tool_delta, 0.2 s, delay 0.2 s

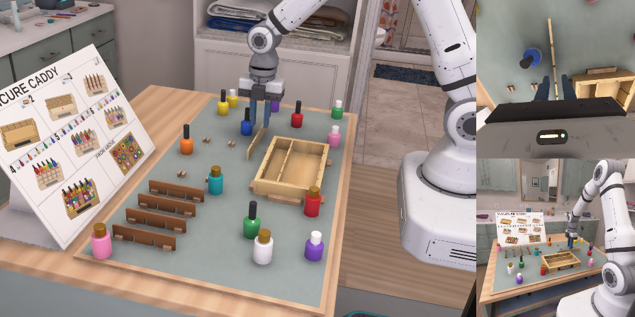R 79 528 1119, 1 100 0, 96 -1 -28, 24. Base. Camera 601, 2 50 87, 100 -4 0

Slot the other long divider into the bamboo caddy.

R500499502501500500500 B500500500
